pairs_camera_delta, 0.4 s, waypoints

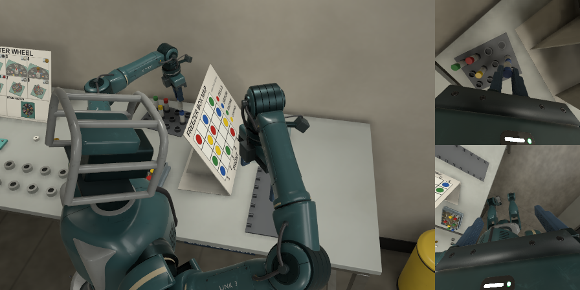R 92 71 917, 2 73 68, 47 59 -66, 110. L -153 -194 1660, 14 67 73, 52 58 -63, 19. Base. Camera 1122, -2 -73 -68

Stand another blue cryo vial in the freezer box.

R: position x=+0 y=+0 z=+0 rotation rx=+0.0 ry=+0.0 rz=+0.0 | L: position x=-62 y=+94 z=-94 rotation rx=-0.5 ry=+0.0 rz=+0.0 grip=-6 | base forward=+0 left=+0 turn_left=+0.0
